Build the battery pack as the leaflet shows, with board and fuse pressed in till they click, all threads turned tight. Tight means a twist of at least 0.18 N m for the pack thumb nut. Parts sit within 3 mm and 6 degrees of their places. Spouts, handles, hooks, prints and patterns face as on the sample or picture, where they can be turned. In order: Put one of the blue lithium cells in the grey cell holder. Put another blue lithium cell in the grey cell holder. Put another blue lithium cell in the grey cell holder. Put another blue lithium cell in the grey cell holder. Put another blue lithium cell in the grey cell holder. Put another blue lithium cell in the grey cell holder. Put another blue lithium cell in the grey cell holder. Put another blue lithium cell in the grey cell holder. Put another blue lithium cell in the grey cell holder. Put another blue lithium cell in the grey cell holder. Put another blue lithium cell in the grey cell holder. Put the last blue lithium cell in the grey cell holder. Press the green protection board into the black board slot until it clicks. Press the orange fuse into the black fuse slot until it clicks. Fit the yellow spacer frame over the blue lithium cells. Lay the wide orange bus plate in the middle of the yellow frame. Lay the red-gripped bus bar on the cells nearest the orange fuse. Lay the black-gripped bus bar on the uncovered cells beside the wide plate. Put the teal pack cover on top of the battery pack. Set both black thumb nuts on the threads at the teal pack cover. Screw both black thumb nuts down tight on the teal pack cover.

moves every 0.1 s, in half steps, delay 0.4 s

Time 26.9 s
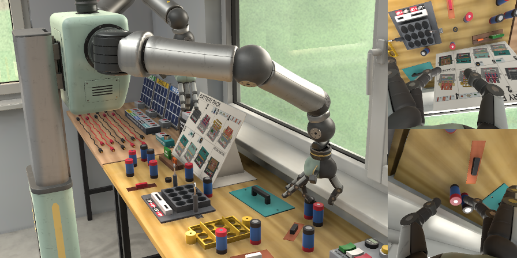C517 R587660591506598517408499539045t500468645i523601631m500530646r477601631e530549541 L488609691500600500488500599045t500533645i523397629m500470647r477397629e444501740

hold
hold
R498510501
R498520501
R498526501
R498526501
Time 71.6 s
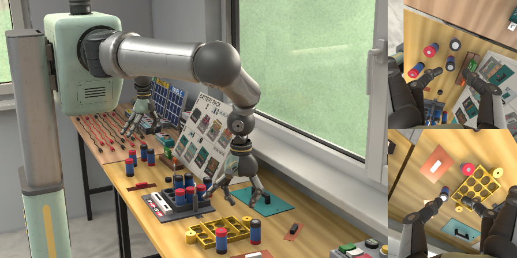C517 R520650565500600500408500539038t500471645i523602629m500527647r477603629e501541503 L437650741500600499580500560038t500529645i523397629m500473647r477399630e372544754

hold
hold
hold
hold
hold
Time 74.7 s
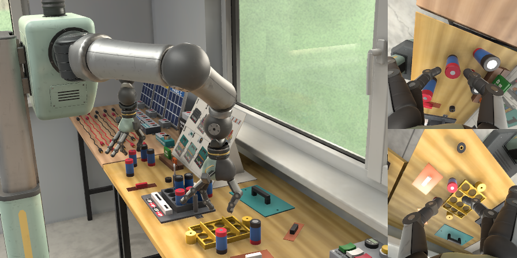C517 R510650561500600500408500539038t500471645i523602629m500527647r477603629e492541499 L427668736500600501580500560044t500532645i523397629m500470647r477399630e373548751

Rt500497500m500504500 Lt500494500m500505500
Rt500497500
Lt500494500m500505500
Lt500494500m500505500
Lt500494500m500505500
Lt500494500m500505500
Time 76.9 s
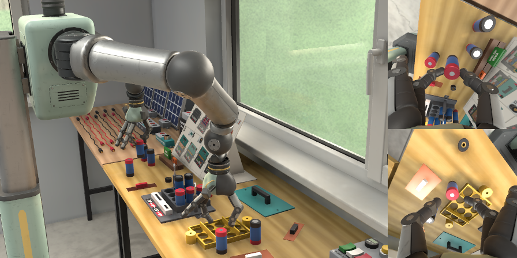C517 R510661561500600500408500539045t500468645i523602629m500531647r477603629e494545502 L442651717500600501580500560026t500522645i523412640m500478646r477411640e391544751

L572468401i500501501
L569468400i500505502e614470431
L568468401e605464426
L570466402499500498500i500501500e594472419
L567470404i500503501e583474415
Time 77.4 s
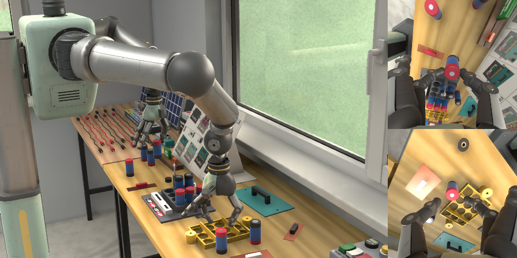C517 R510661560500600500408500539045t500468645i523602629m500531647r477603629e494545502 L462643690500600500580500561026t500522645i523416642m500478646r477411640e424541740

L565474408e575466408
L555492424e558484424
L541514442e541510442
L524534466e528526461
R497498502 L509546485
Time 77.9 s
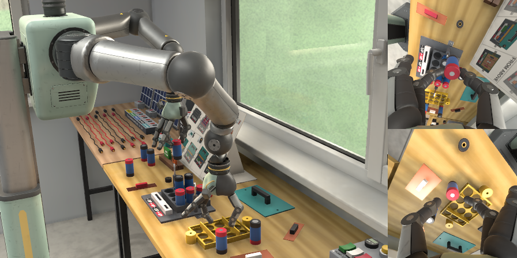C517 R510661560500600500408500539045t500468645i523602629m500531647r477603629e494545502 L482635663500600500580500561026t500522645i523420644m500478646r477411640e450532718

L502544496
L499534498
L498516501
hold
L497498502
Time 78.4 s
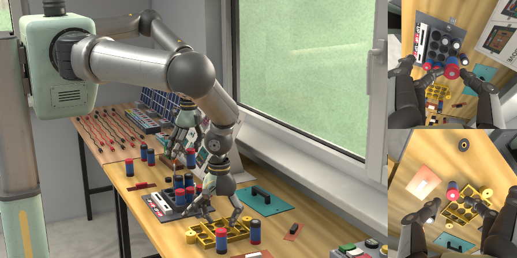C517 R510661560500600500408500539045t500468645i523602629m500531647r477603629e494545502 L490643652499600500580500561026t500522645i523422645m500478646r477411640e457538707

hold
hold
hold
hold
hold
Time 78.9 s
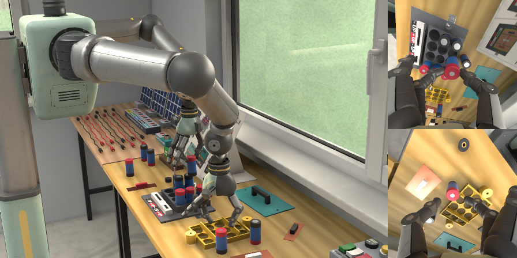C517 R510661560500600500408500539045t500468645i523602629m500531647r477603629e494545502 L491646652500600500580500561026t500522645i523422645m500478646r477411640e457540707

hold
R497496502 L497498502
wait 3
R498508501 L497506500
R497518502 L497516500
R496522501 L497526500
R498522501 L497530500
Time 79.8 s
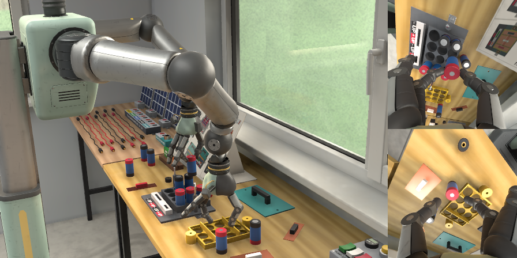C517 R510661560500600500408500539045t500468645i523602629m500531647r477603629e494545502 L491646652500600500580500561026t500522645i523422645m500478646r477411640e457540708

R497522500e503518508 L496530501
R496518501e501520504 L498528501
R498510501500502500500 L498530501
L497528500
L497530502
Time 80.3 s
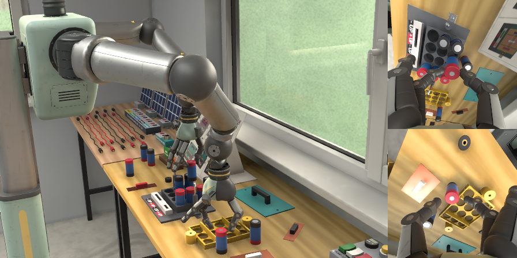C517 R510666561500600500408500539045t500468645i523602629m500531647r477603629e495549504 L490652652500600500580500561026t500522645i523422645m500478646r477411640e458544706

L498530501
L498524501
L496520501
L497516500
L498512501
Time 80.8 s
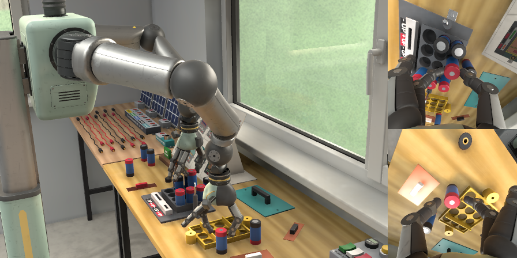C517 R510668561500600500408500540045t500468645i523602629m500531647r477603629e495550504 L490661652500600500580500561026t500522645i523422645m500478646r477411640e458550705

L498506501
hold
hold
Rt500502500m500498500 Lt500492498m500513496
Rt500505500m500495500 Lt500497499m500505499
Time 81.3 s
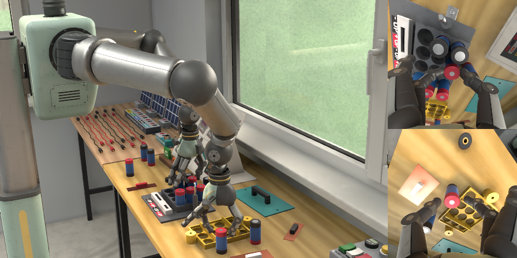C517 R510668561500600500408500540045t500468645i523602629m500531647r477603629e495550504 L491667652500600500580500561026t500522645i523422645m500478646r477411640e458553704

Lt500501500m500499500
Rt500505500m500495500
Rt500505500m500495500 Lt500501500m500499500
Rt500505500m500495500 Lt500501500m500499500
Rt500505500m500495500 Lt500503500m500497500
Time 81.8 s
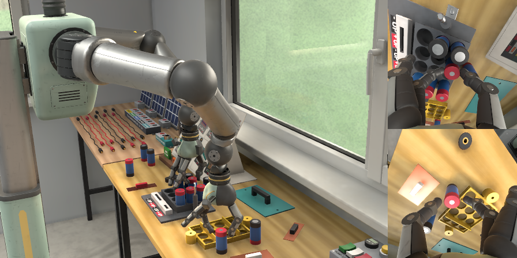C517 R510668561500600500408500540038t500471645i523602629m500527647r477603629e495550504 L491667652500600500580500561028t500523645i523422645m500478647r477411640e458553704

Rt500502500m500495500 Lt500504500m500496500
Rt500503499m500496499 Lm500498500
Rt500506498i500496503m500490497r500496503 Lt500503500i500490495m500499500r500494496
Rt500511496i500494505m500485494r500494505 Li500483491r500493495
Ri500494505m500484494r500494505 Li500483490r500493495
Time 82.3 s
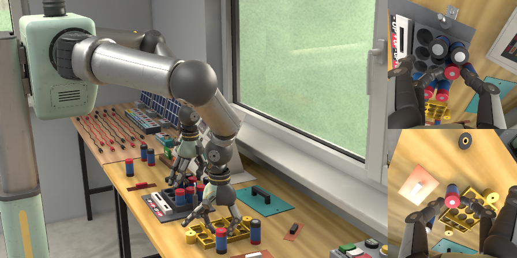C517 R510668561500600500408500540029t500476645i523602629m500522647r477603629e495550504 L491667652500600500580500561034t500526645i523422645m500474647r477411640e458553704

R497496500t500512496i500494505m500484494r500494505 L497496500i500487491r500494495
R496484501i500494505r500494505 L496484501i500491493r500495496
R497470502i500493505r500493505 L497466502i500492494e501474504
R496450511t500511497i500493504r500493505 L495440509r500493494e497458515
R491432525 L487422523r500496496e489446529
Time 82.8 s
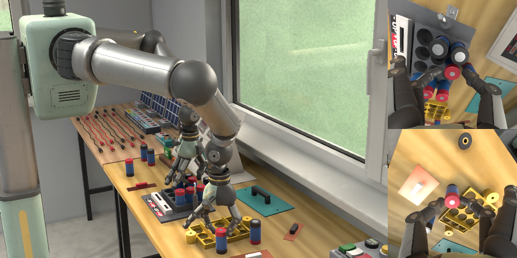C517 R510668561500600500408500540027t500477645i523596634m500521646r477596634e495550504 L490666652500600500580500561038t500529645i523405636m500473647r477404635e458553704

R481430553i500494504r500495503 L473436549500504500500i500499499r500497497
R472438581i500493504r500497502 L459462578500508500500i500498498
R468450601 L448488602500510500500
R465460611i500497502r500498501 L443504613500510500500
R463466612500498500500i500497501r500499500e551486607 L441510612500510500500
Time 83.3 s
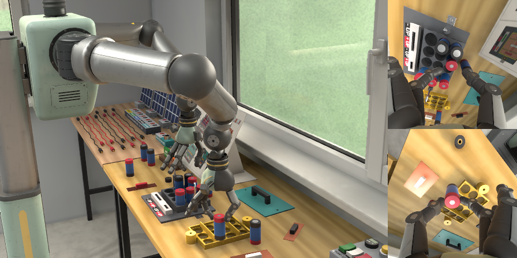C517 R508655566500600501408500540026t500477645i523587640m500521646r477588641e496545504 L488652657500600500580500560038t500529645i523399631m500473647r477399630e455542711

R462466611 L439510611500510500500
R462464611i500499500r500498501e536478617 L441508612500510500500
R461466609i500498501r500496502e526466624 L442508611500510500500e401508565
R462464611e516468625 L441508612500510500500e392514557
R462464611e505464623 L439510614501510502500e390522548
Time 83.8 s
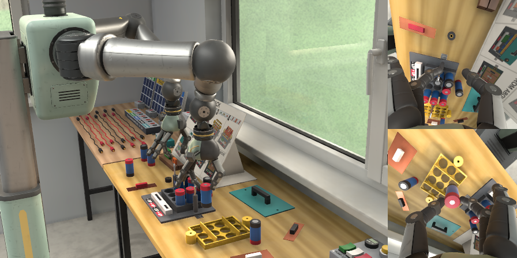C517 R499644596500600500408500539026t500477645i523580644m500521646r477585642e509541530 L473652686500600500586500552038t500529645i523399631m500473647r477398629e434539734

R463464612501500502500r500498501e495458621 L442510614503510500500e394520540
R465468608e486470615 L442510611502510499500e401508529
R465478598 L446512600500508500500e414510517
R468490586 L455512586500508500500e429516510
R478514560 L470516556
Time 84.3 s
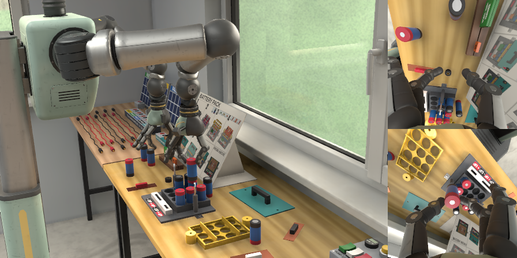C517 R489635626500600500408500539026t500477645i523578645m500521646r477581644e512532564 L457655717500600500590500543038t500529645i523399631m500473647r477398629e403542749

R489534534 L485516527503502500500
R495548514 L495508507503502500500
R500552503 L499502498
R499542498
R496530498
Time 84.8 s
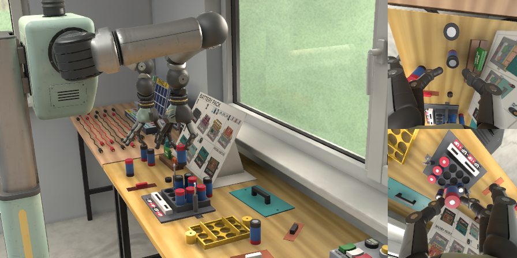C517 R482636647500600499408500539026t500477645i523578645m500521646r477580644e507533584 L446659737500600499592500538038t500529645i523399631m500473647r477398629e387545752

R498516497
hold
hold
hold
hold
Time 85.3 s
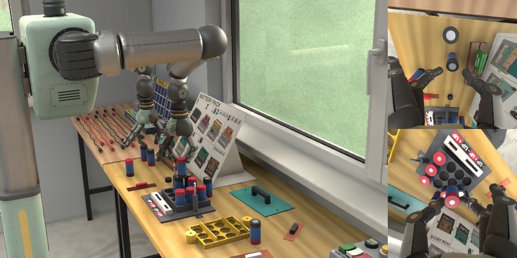C517 R482647648500600500408500539026t500477645i523578645m500521646r477580644e507541587 L446660737500600500593500537038t500529645i523399631m500473647r477398629e387545751

hold
hold
R499498498
hold
L501496494
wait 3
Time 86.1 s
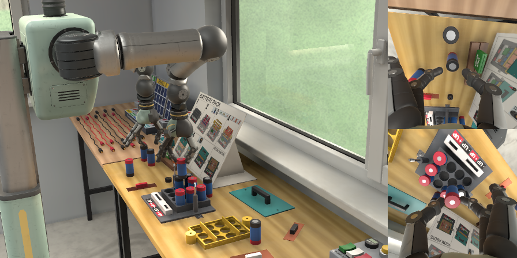C517 R482647648500600500408500539026t500477645i523578645m500521646r477580644e507541587 L446660737500600500593500537038t500529645i523399631m500473647r477398629e387545752

R498510497 L499510496t500503500m500497500
R496522498 L501522494m500496500
R497530500 L501526494t500503500
R499532498 L500526497
R500534497 L498524497
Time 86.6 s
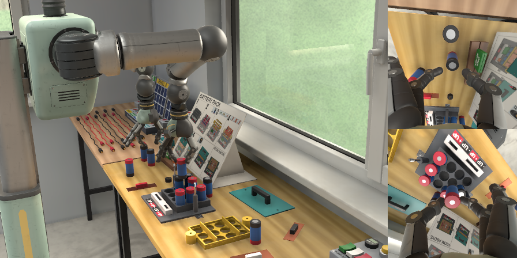C517 R482648647500600500408500539026t500477645i523578645m500521646r477580644e507541587 L446661737500600500593500538039t500529645i523399631m500473647r477398629e388546751

R499534496 L498520497
R498534497e495518509 L499510498
R498534497
R499530498
R499526498
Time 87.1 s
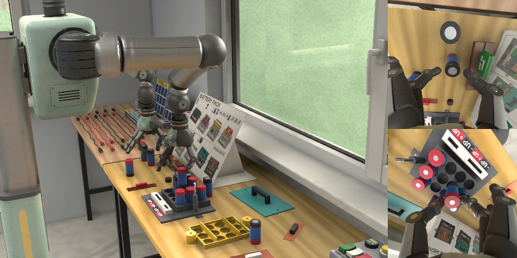C517 R482657648500600500408500538026t500477645i523578645m500521646r477580644e506548588 L447668736500600500593500537045t500532645i523399631m500470647r477398629e391549751

R500522497
R500516497
hold
R498500497
hold
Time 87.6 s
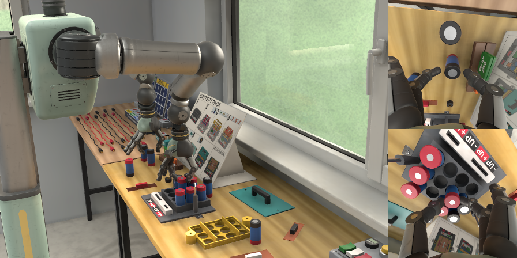C517 R482666648500600500408500538026t500477645i523578645m500521646r477580644e505553590 L447668736500600500593500537045t500532645i523399631m500469647r477398629e391549751

hold
Rt500506499m500492498 Lt500496500i500498498m500504500
Rt500501500m500499500 Lt500495500m500505500
Rt500499500m500501500 Lt500495500m500505500
Lt500495500m500505500
Rt500499500m500501500 Lt500495500m500505500
Rt500499500 Lt500495500m500505500
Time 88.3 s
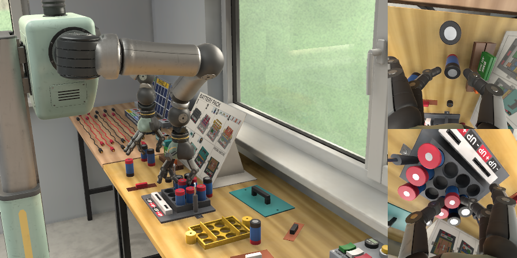C517 R482666648500600500408500539028t500477645i523578645m500522646r477580644e505553590 L447668736500600500593500538040t500530645i523399631m500472647r477398629e391549751

R499500498t500496500m500504500 Lt500495500m500505500
Rt500495500 Lt500499500m500501500
Rt500496500m500503500 Lt500496498i500499499m500508497r500501501
Rt500499500i500512493r500511494 Lt500492497i500502502m500514495r500506505
Ri500514492r500514492 Lt500489496i500505504m500517494
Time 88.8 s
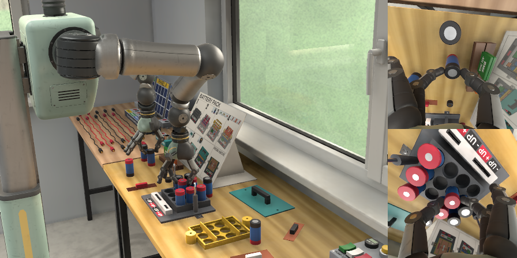C517 R482667648500600500408500539032t500474645i523578645m500524647r477580644e505553590 L447668736500600500593500537029t500524645i523400631m500477647r477398629e391549751

Ri500516491r500513492 Li500507505r500506505
R498490497i500515490r500509494 L500492497t500489497i500507505r500506505
R498474497i500511492r500505496 L498482497i500507505r500507505
R505454491i500507494 L501464492i500507504r500507505
R514432479r500506495 L508444481i500507504r500507504
